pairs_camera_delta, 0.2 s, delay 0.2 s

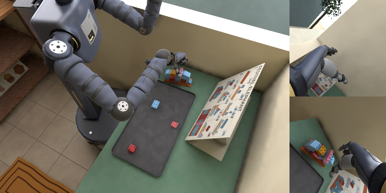R 195 -151 1102, 49 57 66, 27 -82 50, 59, tips 15 -3 124, 15 98 125, 6 44 74, -10 40 66, -21 39 60. L 207 -391 730, 16 84 -52, -99 14 -8, 96, tips 15 12 123, 21 -106 124, 4 -106 125, -13 -107 122, -28 -104 102. Camera 1785, -5 -52 -85

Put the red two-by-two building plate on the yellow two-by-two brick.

R: position x=-11 y=+59 z=-37 rotation rx=+2.3 ry=-3.3 rz=+5.9 grip=-18 thumb thumb_x=+0 thumb_y=+9 thumb_z=-3 index index_x=+1 index_y=-21 index_z=-18 middle middle_x=+0 middle_y=+0 middle_z=+0 ring ring_x=+0 ring_y=+0 ring_z=+0 little little_x=+0 little_y=+0 little_z=+0 | L: position x=+0 y=+0 z=+0
